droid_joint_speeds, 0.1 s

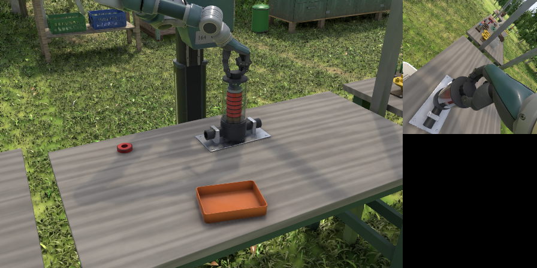R joints 122 44 -120 121 -47 43 135, 388 -9 260, 0 1 -100, -15 99 1, 35, tips 16 23 124, 23 73 125, 6 73 125, -10 40 64, -21 39 58. Torso joints 674. Base. Camera 1605 -613 738, -82 32 -47, 37 93 -1

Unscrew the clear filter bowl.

[-0.17, -0.12, 0.19, -0.17, 0.11, 0.36, -0.51, 0.80, -0.005, 0.016, -0.005, 0.000, -0.030, -0.004, 0.000, -0.022, -0.005, 0.000, 0.000, -0.016, 0.000, 0.000, 0.000, 0.000, 0.000, 0.000, 0.00]
